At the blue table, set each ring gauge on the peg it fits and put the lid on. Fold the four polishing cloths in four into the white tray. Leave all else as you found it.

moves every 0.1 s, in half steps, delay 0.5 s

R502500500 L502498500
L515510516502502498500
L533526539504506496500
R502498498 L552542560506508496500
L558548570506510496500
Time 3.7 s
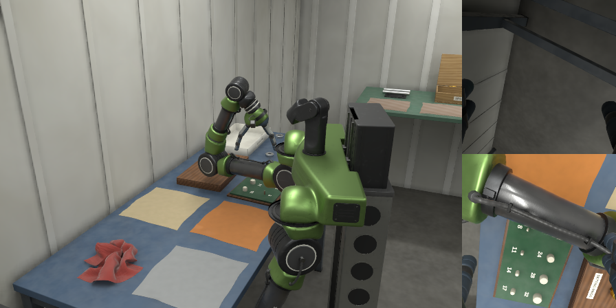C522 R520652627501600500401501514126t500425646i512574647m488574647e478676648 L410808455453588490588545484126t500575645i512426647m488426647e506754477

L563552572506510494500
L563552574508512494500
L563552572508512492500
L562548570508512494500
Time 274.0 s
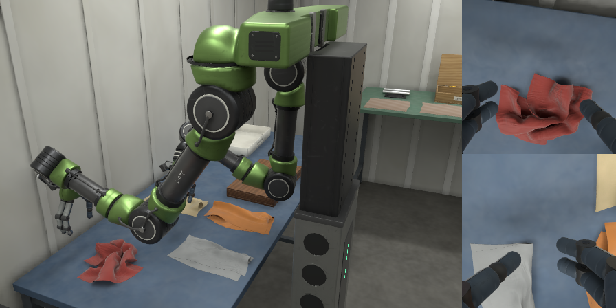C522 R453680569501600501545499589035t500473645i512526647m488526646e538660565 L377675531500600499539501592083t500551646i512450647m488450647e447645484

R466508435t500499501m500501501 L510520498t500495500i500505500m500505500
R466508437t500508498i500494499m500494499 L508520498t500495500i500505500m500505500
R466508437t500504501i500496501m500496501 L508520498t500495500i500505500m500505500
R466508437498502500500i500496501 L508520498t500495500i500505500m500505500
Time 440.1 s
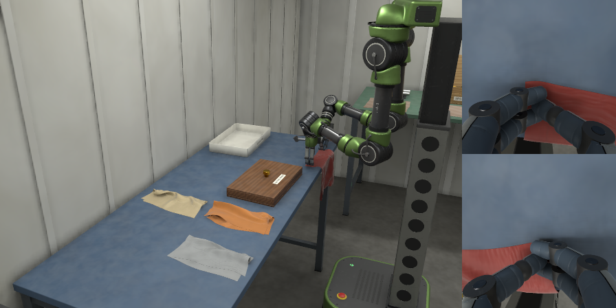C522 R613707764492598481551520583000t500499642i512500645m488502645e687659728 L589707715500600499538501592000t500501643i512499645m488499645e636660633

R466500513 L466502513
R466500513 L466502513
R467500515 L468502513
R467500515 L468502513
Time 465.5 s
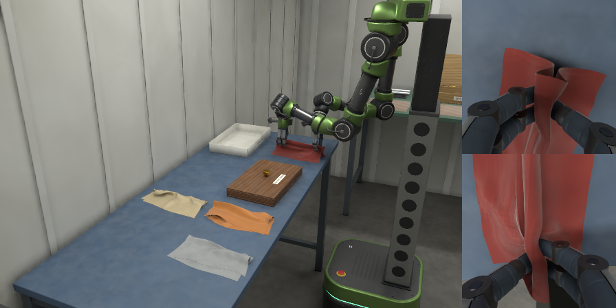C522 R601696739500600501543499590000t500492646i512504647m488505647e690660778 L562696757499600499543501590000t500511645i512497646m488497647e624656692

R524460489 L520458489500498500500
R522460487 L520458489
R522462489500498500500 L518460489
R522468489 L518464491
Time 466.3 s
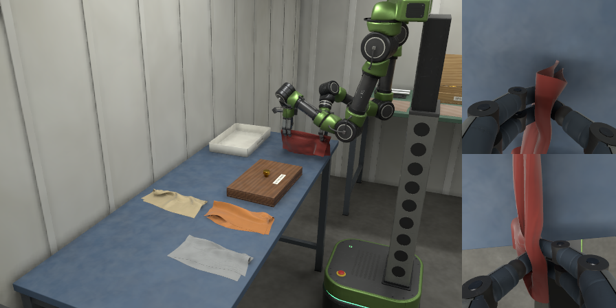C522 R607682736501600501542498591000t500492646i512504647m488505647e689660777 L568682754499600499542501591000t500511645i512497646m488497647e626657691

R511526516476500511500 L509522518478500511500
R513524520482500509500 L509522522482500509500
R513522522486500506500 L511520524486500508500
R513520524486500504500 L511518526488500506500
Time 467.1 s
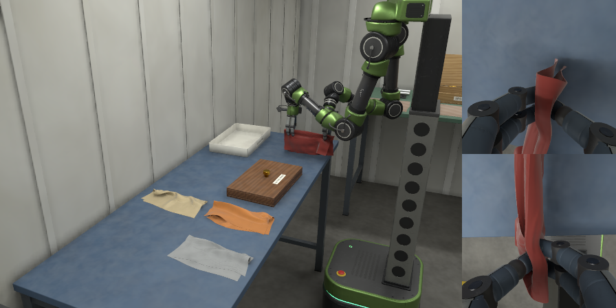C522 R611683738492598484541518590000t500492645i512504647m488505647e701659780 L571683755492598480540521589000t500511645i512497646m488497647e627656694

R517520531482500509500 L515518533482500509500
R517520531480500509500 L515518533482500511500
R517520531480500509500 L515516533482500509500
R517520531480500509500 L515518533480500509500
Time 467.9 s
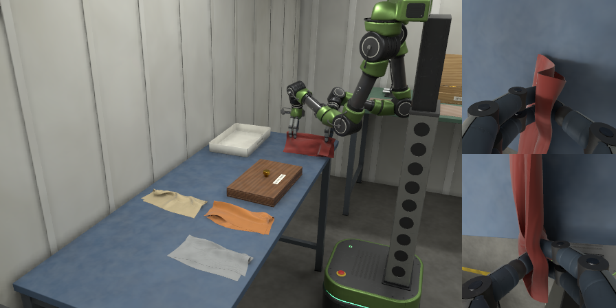C522 R616689747484593466538538584000t500492645i512504647m488505647e716656777 L576690765484591463538540583000t500511645i512497646m488497647e627655702

R515518529482498507500 L513516532482500509500
R515518529482498507500 L513516532482500509500
R515518529482498507500 L513514530482500509500
R517516527482500509500 L513512530482502509500
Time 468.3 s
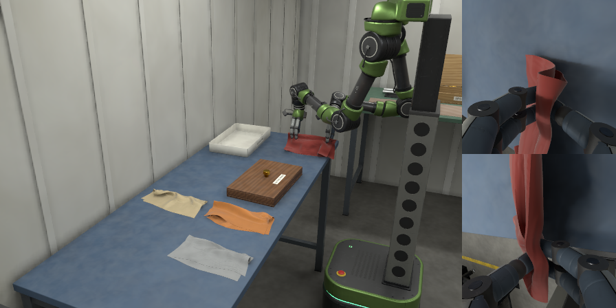C522 R618693753479587455536550579000t500492645i512504647m488505647e719655772 L578693770479585452535552578000t500511645i512497646m488497647e626652709

R517516527482500509500 L513512530482500509500
R515516527482500509500 L515512529482500509500
R515516527482500507500 L513514530484500509500
R515516525482500507500 L513512528484502509500
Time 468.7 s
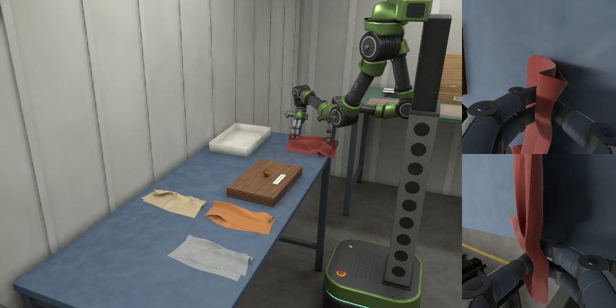C522 R620696758476580445533560573000t500492645i512504647m488505647e718655766 L580696776475578443532562571000t500511645i512497646m488497647e626649716

R511510518 L509508518
hold
hold
R502500496500500500500
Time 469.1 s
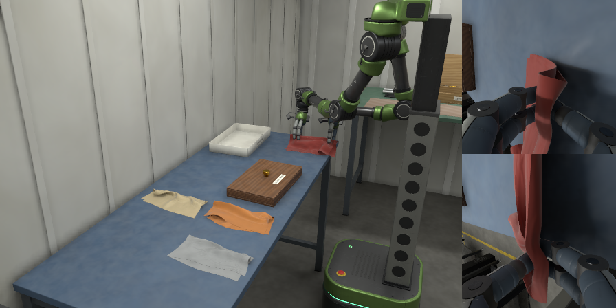C522 R623698763471573437529569566000t500492645i512504647m488505647e715655762 L583698781471570434529572564000t500511645i512497645m488498647e626645725

hold
hold
hold
hold
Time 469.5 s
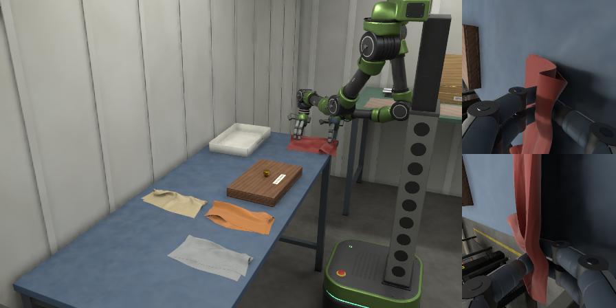C522 R624700766470567433528574561000t500492645i512504647m488505647e711656761 L584700784469565431527576559000t500511645i512497645m488498647e626641731

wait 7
Rt500517491i500486492m500488493 Lt500482491i500510495m500513493
Rt500503497i500500497m500501498 Lt500495496i500497499m500499497
Rt500489500i500513499m500512500 Lt500508499i500485501m500485499
Rt500485501i500516499m500515500 Lt500511500i500482501m500482500
R502500498t500484501i500516500m500515500 Lt500513502i500484501m500482501
Rt500492500i500509500m500508500 Lt500507501i500492500m500491500
Rt500498500i500503500m500503500 Lt500502500i500497500m500497500
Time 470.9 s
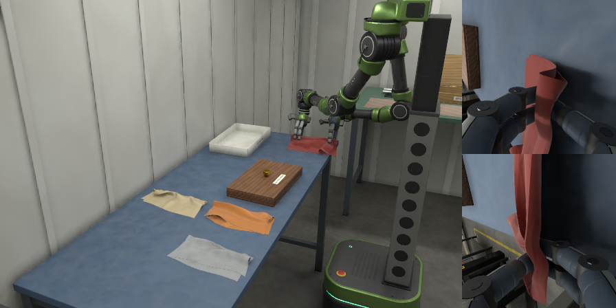C522 R624699766470567433528574561000t500492645i512504647m488505647e711656761 L584700784469565431527576559000t500511646i512497646m488497647e626641731

hold
Rm500499500
hold
hold
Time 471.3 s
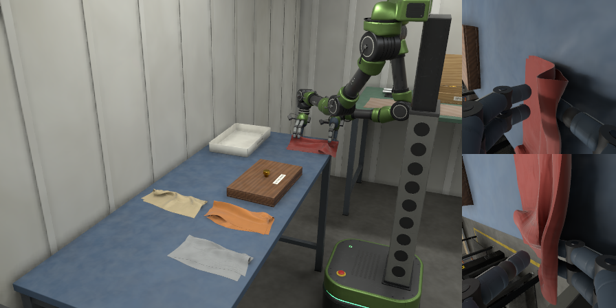C522 R624700766470567433528574561022t500480645i512518646m488519646e711656761 L584700784469565431527576559022t500520645i512481646m488482646e626641731

hold
hold
hold
R500498496 L500498496
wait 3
R506494508500502498500 L504494506
R511490516498504496500 L509490516
R513486524498504496500 L511486524
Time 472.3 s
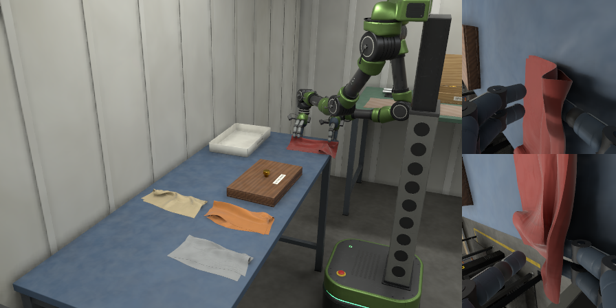C522 R624700766470567433528574561026t500478645i512522646m488521646e711656761 L584700784469565431527576559027t500522645i512479646m488479646e626641731

R513486526498504494500 L513484524
R511484526498504494500 L513484524
R511484526498506494500 L513484522
R511484526498506494500 L511484522
R511484528498506494500 L511484520
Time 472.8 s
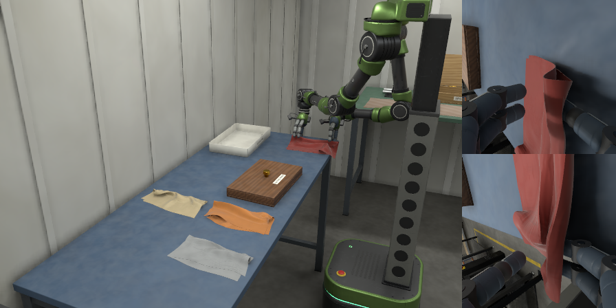C522 R625699767470567433529574561026t500478645i512522646m488521646e711656761 L584699785469565431527576559027t500522645i512479646m488479646e626640732

R507482532500510490500 L511482518504500498500
R501480538501516484500 L508478512508500496500
R496478546505522478500 L504472504518500491500
R490476552507524472500 L500466498528498489500
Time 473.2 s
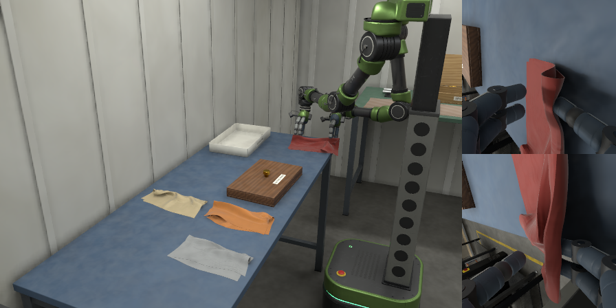C522 R627696772470567432533574559026t500478645i512522646m488521646e709656759 L586697789469565431527576559027t500522645i512479646m488479646e626637736

R488474554509526470500 L498464490534498487500
R486474557509526470500 L496462486535500485500
R488476556509528472500 L495462482535500485500
R486476559509528472500 L493462478533500485500t500503500i500498500m500498500
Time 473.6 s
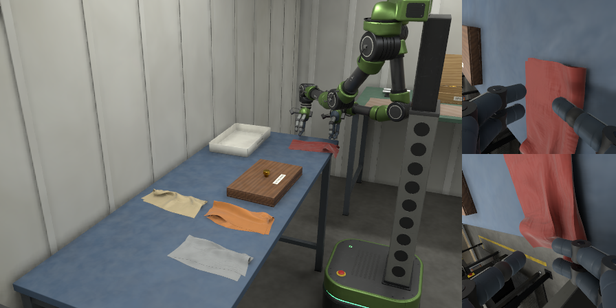C522 R628694778470568434541572556026t500478645i512522646m488521646e707656759 L588694793469567432528575560027t500522645i512479646m488479646e626635738

R486474559511528472500 L493466470533498485500
R486472561513528472500 L489468462533498485500t500505500i500495500m500495500
R486472563515528473500 L488470452535498485500
R484470563519528475500 L486472444535498485500t500504500i500495500m500495500
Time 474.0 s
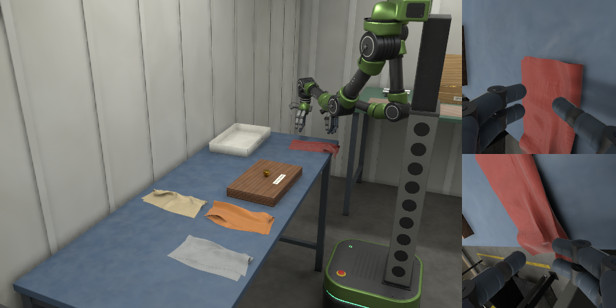C522 R626690787473576441560561551026t500478645i512522646m488521646e704657760 L588688793475580445533560573027t500522645i512479646m488479646e626642730

R484470565521526477500 L486474438535498485500t500504500i500495500m500495500
R484468565523526477500 L484474439533498485500t500504500
R484468565523526477500 L484474439533496485500t500505500i500495500m500495500
R484470563521526479500 L486476442531498485500
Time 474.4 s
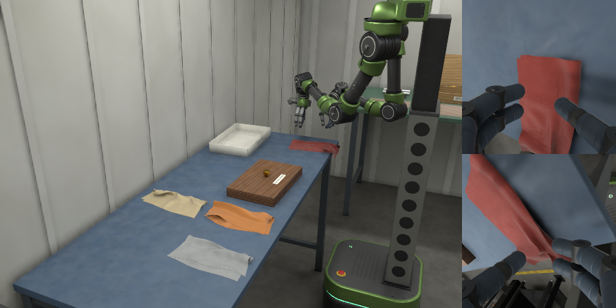C522 R624686798478583450578547542026t500478645i512522646m488521646e700658765 L587683789483591463537540584032t500525645i512477646m488476646e625648719

R490480544516518485500 L493482458524498489500
hold
R500496504
hold
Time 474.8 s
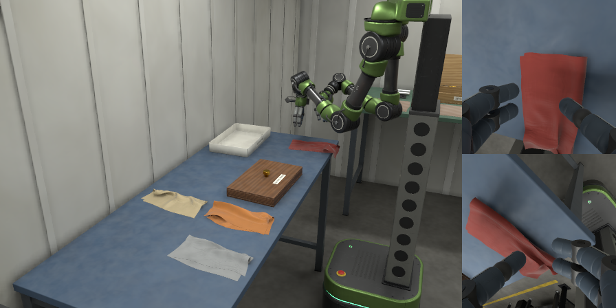C522 R621681810483591463590530533026t500478645i512522646m488521646e696659771 L584678780492598484539518590042t500530645i512471646m488471647e626653706

hold
L500500498
hold
hold
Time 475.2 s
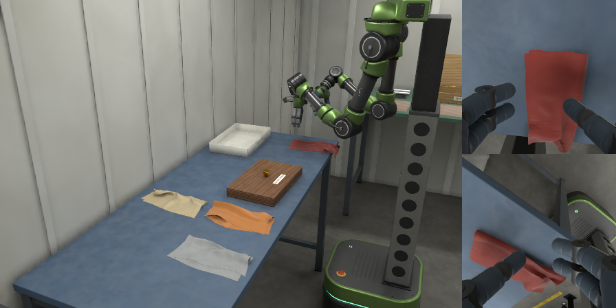C522 R619678819489596473595518525026t500478645i512522646m488521646e692660776 L582675773499600499539501592049t500534645i512468646m488468646e627656698

L500500498
hold
hold
B500503500
B499513500
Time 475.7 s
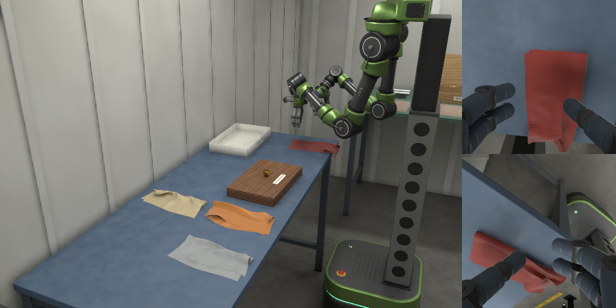C522 R619677819489596474595518525026t500478645i512522646m488521646e692660776 L582675773500600499539501592049t500534645i512467646m488467646e627656698

B498527500
B497541500
B496552500
B495560500
B494563500
B495563500
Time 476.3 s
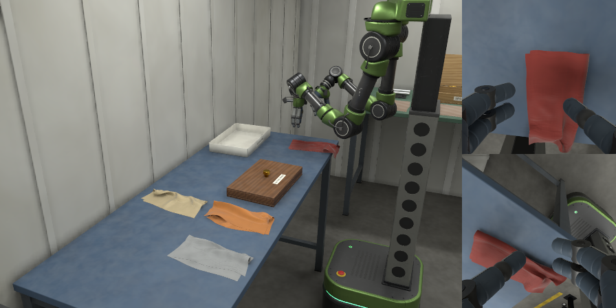C522 R619678818489596473595518525026t500478645i512522646m488521646e691660774 L582675772499600498538502592049t500534645i512467646m488467646e626656696

B495559500
B496551500
B496540500
R504500504 B498528500
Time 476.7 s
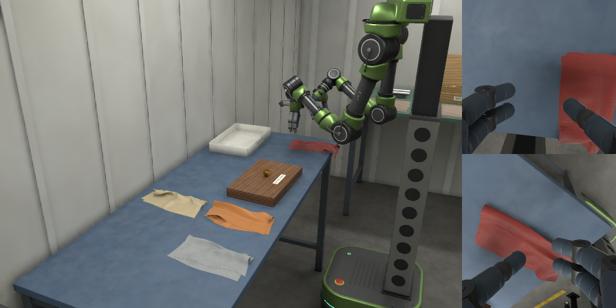C522 R612677798489596474595517525026t500478645i512522646m488521646e685660755 L574675752500600499538501592049t500534645i512467646m488467646e619656677

B499514500
B496507500
B488512500
B479523500
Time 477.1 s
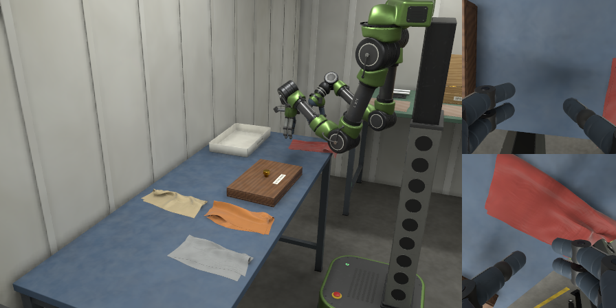C522 R603677775489596474595517525026t500478645i512522646m488521646e676660732 L566675728500600499539501592049t500534645i512467646m488467646e611656654

B470534500
B463541501
B459546501
B458547501
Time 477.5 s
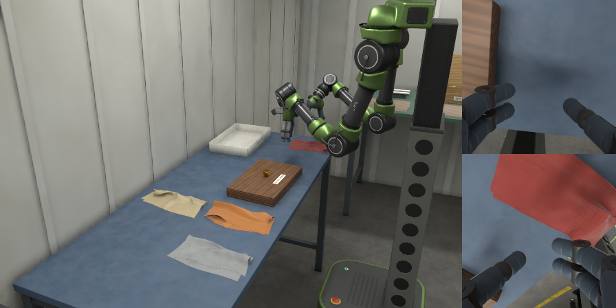C522 R601677767489596474595517525026t500478645i512522646m488521646e674660725 L563675721500600499538501592049t500534645i512467646m488467646e608656647

B460545500
B464540500
B471533500
B479523500
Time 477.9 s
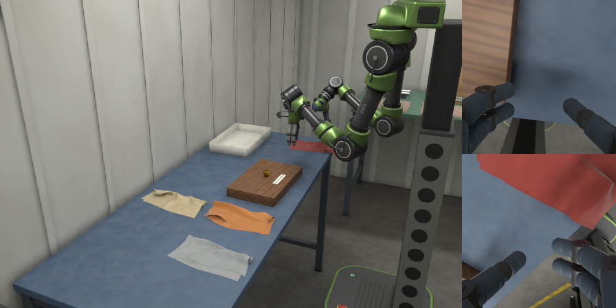C522 R606678752489596473595518525026t500478645i512522646m488521646e679660708 L569675706500600499538501592049t500534645i512467646m488467646e614656630

B489512500
hold
hold
hold
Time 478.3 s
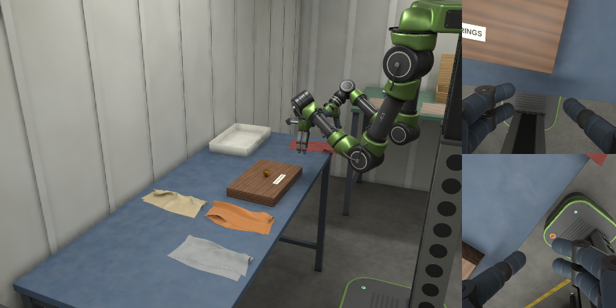C522 R613677727489596474595518525026t500478645i512522646m488521646e686660685 L576675681500600499538501592049t500534645i512467646m488467646e621656607

hold
hold
hold
hold
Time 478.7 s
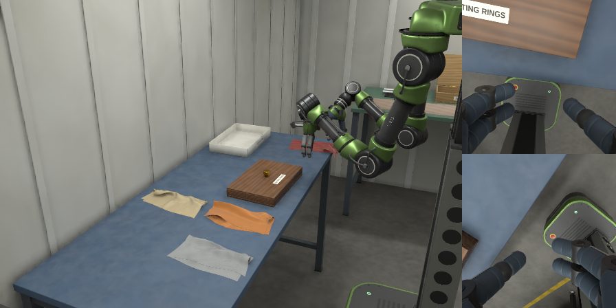C522 R616677718489596474595518525026t500478645i512522646m488521646e689660677 L579675672499600499538501592049t500534645i512467646m488467646e624656598

hold
hold
hold
hold
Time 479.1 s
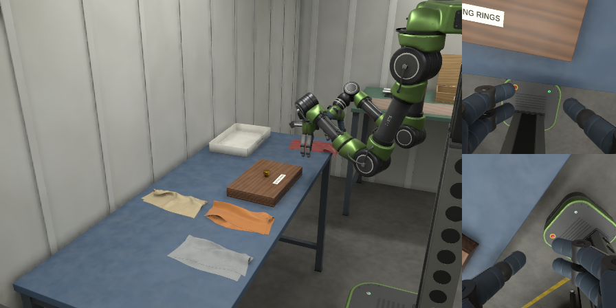C522 R616678720489596473595518525026t500478645i512522646m488521646e689660677 L579675674500600499538501592049t500534645i512467646m488467646e624656599

hold
R517508515504510508500t500496500i500503500m500504500
R529518533509520518500t500495500i500504500m500505500
R542526549511528524500t500493500i500506500m500507500
